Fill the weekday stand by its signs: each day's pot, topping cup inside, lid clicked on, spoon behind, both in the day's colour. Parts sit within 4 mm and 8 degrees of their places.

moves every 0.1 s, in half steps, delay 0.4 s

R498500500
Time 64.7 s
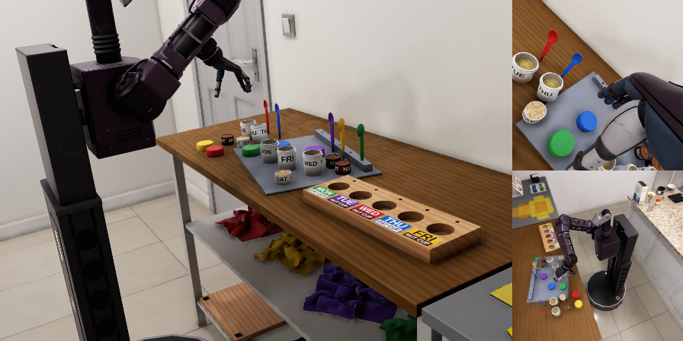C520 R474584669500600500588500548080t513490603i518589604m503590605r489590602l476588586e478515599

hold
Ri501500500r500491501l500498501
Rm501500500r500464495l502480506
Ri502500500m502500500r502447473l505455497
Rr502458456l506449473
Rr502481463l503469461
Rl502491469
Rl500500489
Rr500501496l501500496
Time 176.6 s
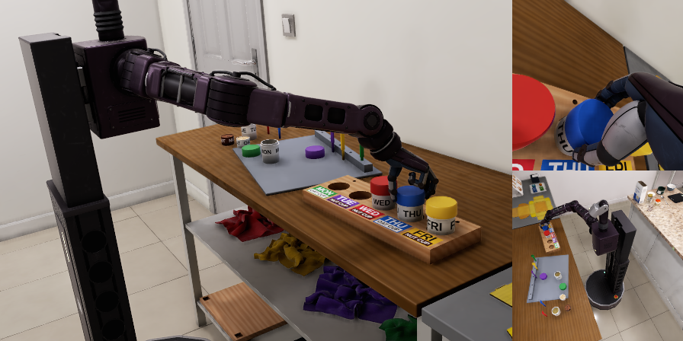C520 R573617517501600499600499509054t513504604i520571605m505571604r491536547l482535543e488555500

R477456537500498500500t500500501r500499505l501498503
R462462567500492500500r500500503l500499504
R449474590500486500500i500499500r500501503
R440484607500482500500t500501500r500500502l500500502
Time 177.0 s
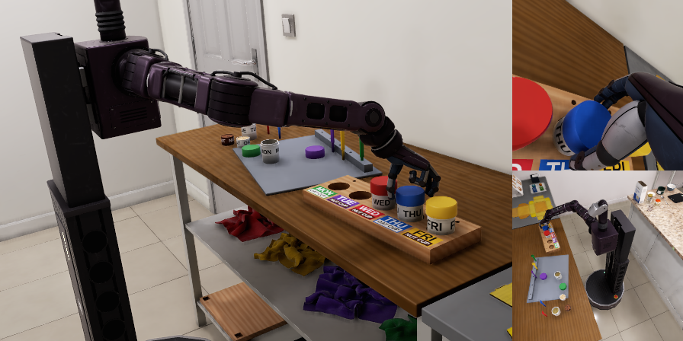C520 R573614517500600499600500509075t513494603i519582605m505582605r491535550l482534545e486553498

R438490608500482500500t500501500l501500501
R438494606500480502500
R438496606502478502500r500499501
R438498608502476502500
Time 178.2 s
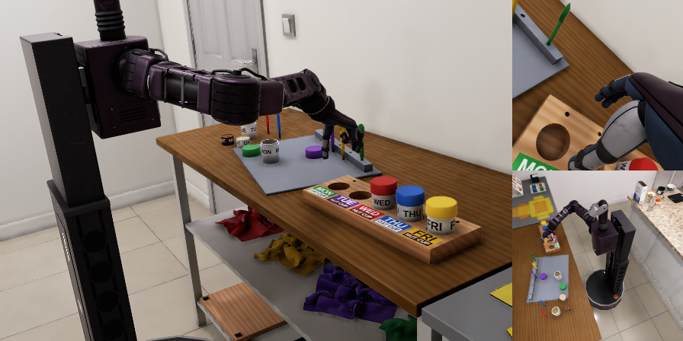C520 R541606572501600499589500546072t513497604i519582605m505582606r491534555l482532550e491555503

R438500606500474500500
R438500606500476500500
R440502607500476500500
R438504606500476500500e535518594
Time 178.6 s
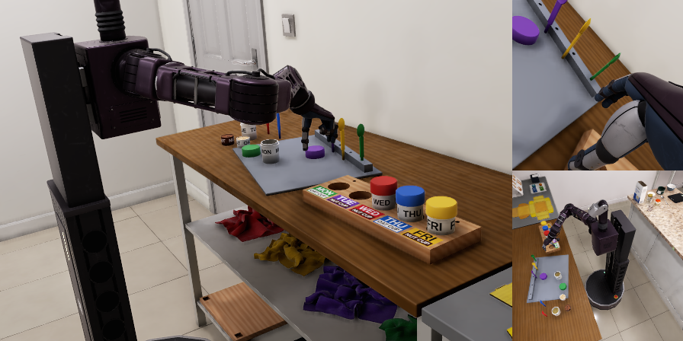C520 R529606594501600500579500562072t513497604i519582605m505582606r491534555l482532550e500558514

R438506606502478500500e530512601
R438508606502482502500e526506603
R439512604502484502500e519500606
R444518595500486500500e514488601
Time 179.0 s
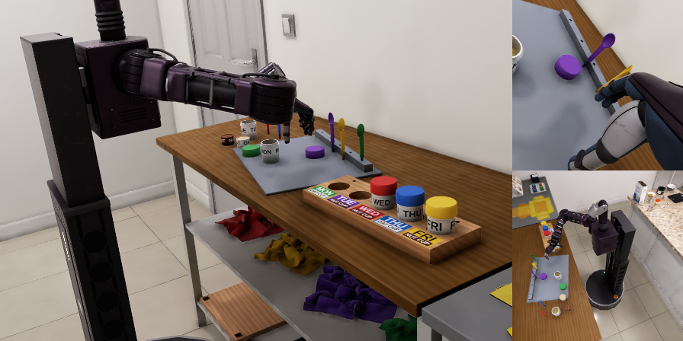C520 R517607614501600499567500574072t513497604i519582605m505582606r491534555l482532550e508563532

R453524578500490498500e506494586
R468530552e500506557
R482532528
R493522509
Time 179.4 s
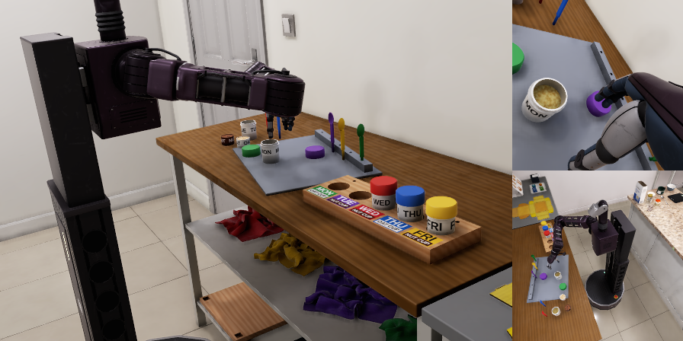C520 R505609635500600500557500582072t513497604i519582605m505582606r491534555l482532550e512563553

hold
hold
hold
R498512502t500505500i501495500m501496500
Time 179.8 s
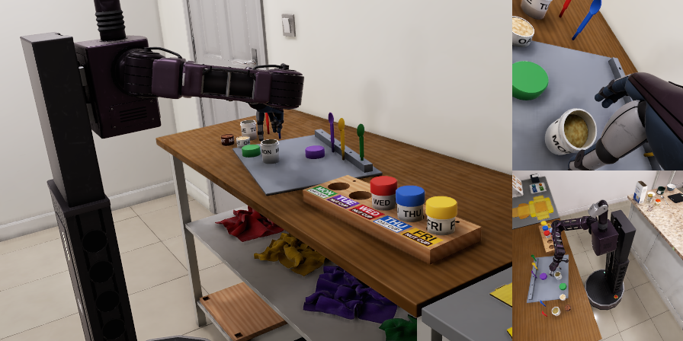C520 R500615644500600500555500584072t513497604i519582605m505582606r491534555l482532550e511565561

R498524500
R498528500t500505500i500495500m500495500
R498526500t500505500i500495500m500495500
R498520502t500505500i500494500m500495500
R498516502t500505500i500495500m500495500
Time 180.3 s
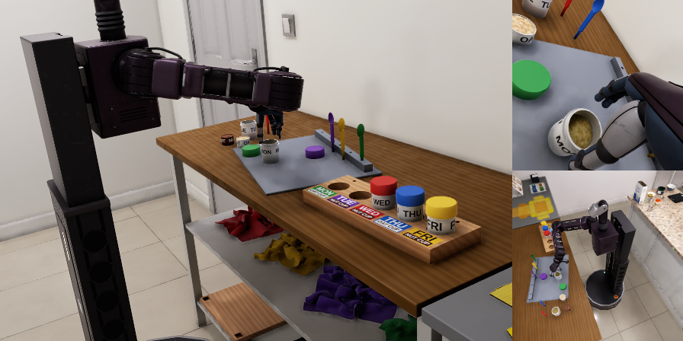C520 R500616644500600500555500584067t513499605i520579605m505580606r491534555l482532550e511566561

R498508502t500504500i500495500m500495500
Rt500504500i500495500m500495500
Rt500501500i500495500m500495500
R498500500t500499500i500501500m500498500
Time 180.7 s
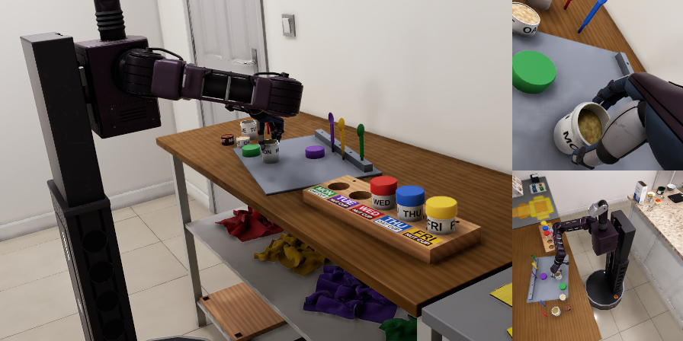C520 R500621644500600500555500584055t513505605i520572605m505573606r491534555l482532550e510569561

Rt500506500i500498500m500498499
Rt501514499i499496500m500496499r500500498l500501499
Rt501518498i499492499m500494498l501500498
Rt501515498m500493498r500500497l501500498
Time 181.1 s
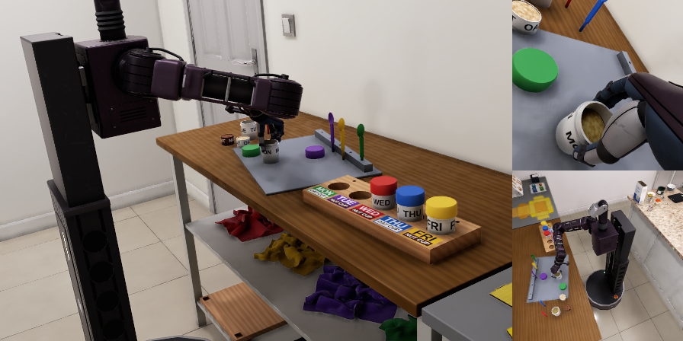C520 R500622644500600500555500584050t513506604i520569605m505568606r491534555l482532550e510569561

Rt500515498i499490499m500491498l501500498
Rr500500498l500500498
Rr500500498l500500498
hold
Rr500500498l500500498
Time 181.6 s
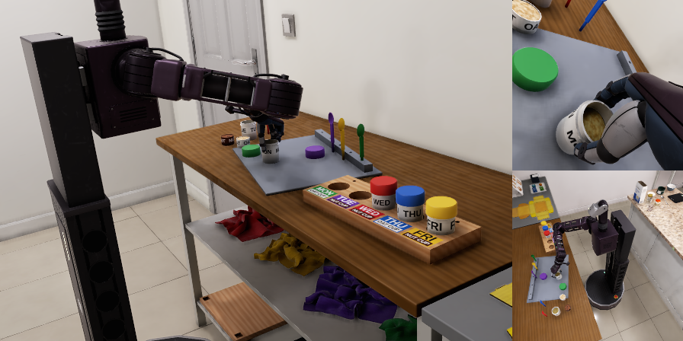C520 R500622644500600500555500584046t513510604i520568605m505569605r491534553l483533548e510569561

R498490500
R500472498r500501498l500501498
R508456485
R519450462500504500500
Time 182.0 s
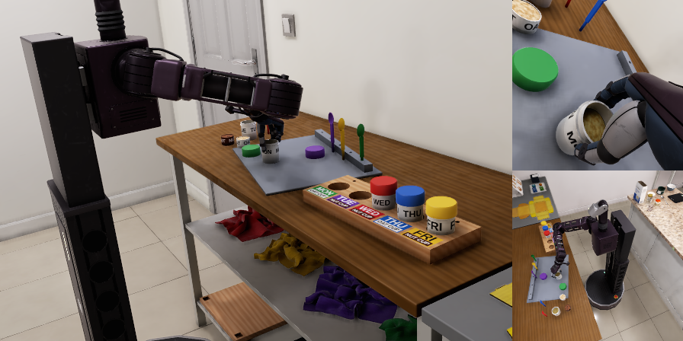C520 R500622644500600500555500584046t512509604i520567605m505568605r492534550l482533545e510569561

R531454436500510500500
R542464415500514500500r500501499l500501500
R550472402500518500500
R551482400500522498500
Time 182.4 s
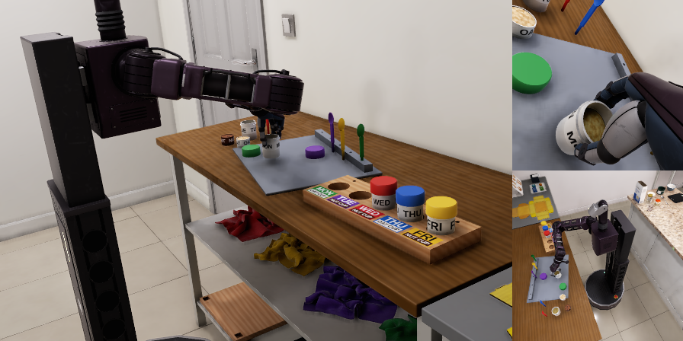C520 R502615641500600500555500583046t512509604i520567605m505568605r492534548l482534543e512565557

R550490402500524498500
R551494400500526498500
R553496398498528500500
R553498398498528498500
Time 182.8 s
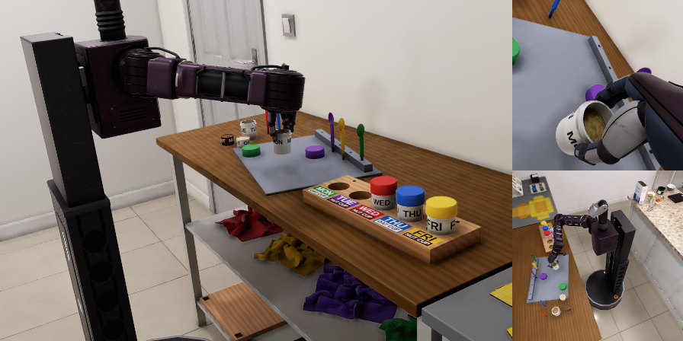C520 R513610620501600501566499575046t512509604i520567605m505568605r492535548l482535543e510560538

R553500400498526498500
R553500400500526498500
R553500400500524498500
R553502400498522498500
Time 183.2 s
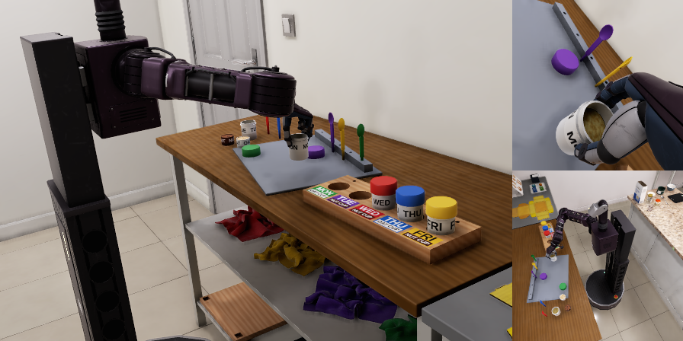C520 R524609600502600500579498561046t512509604i520567605m505568605r492535548l482535543e503557520

R548504406498518498500
R544508415500516500500
R533512436500510500500
R522518461
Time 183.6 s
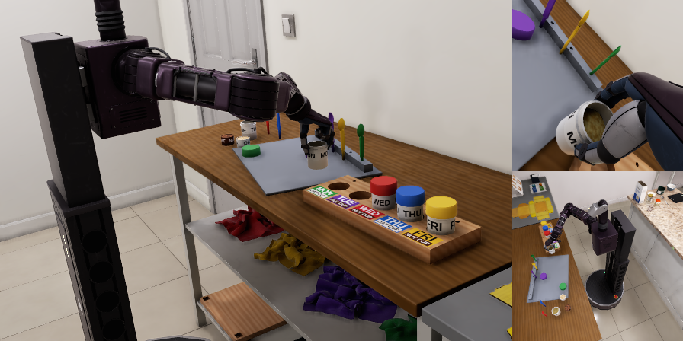C520 R534610583503600500587498550046t512509604i520567605m505568605r492535548l482535543e494555506

R511518481498502498500
R503510494
hold
R498498502500500500500
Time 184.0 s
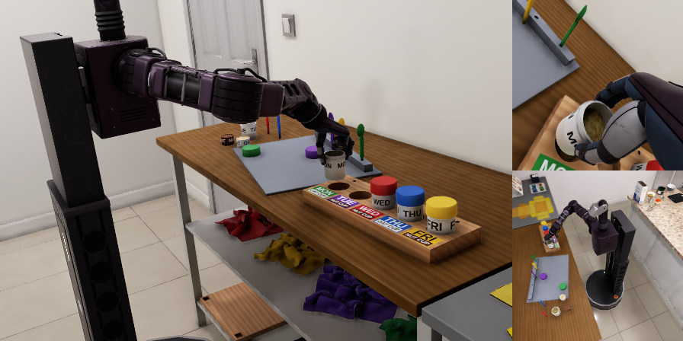C520 R541612569503600500590498543046t512509604i520567605m505568605r492535548l482535543e489553500

hold
hold
R498508502
R497516504
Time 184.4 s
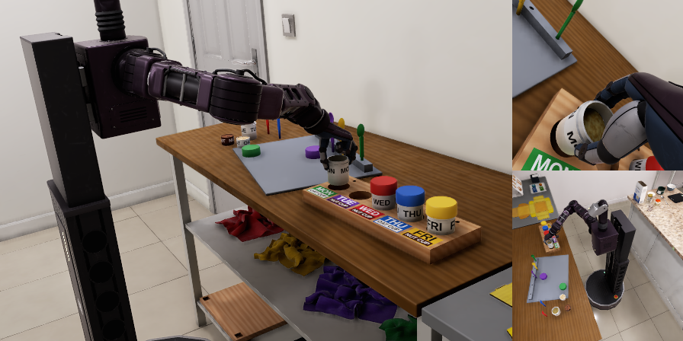C520 R542614568503600500591497542046t512509604i520567605m505568605r492535548l482535543e488554500

R497524504498500500500
R500526502
R500524500
R498520502
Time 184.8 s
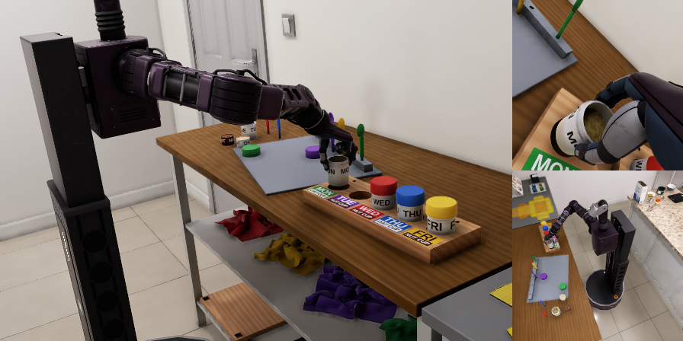C520 R542615568503600500591497542046t512509604i520567605m505568605r492535548l482535543e489554500

R498512502
R498508502
R498504502
hold
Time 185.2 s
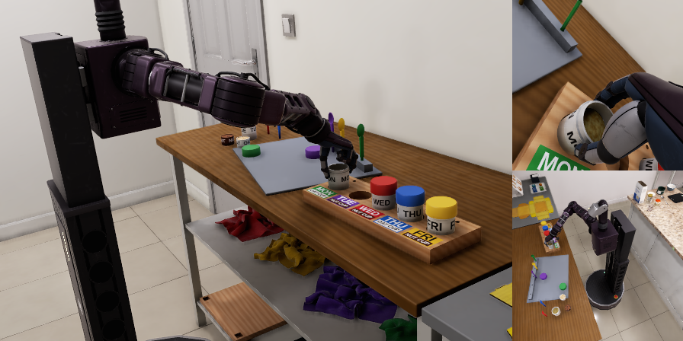C520 R542620568503600499591497542046t512509604i520567605m505568605r492535548l482535543e489556501

hold
hold
R500500500t501508500i500496500m500496500
Rt499500500i500499500m500499500
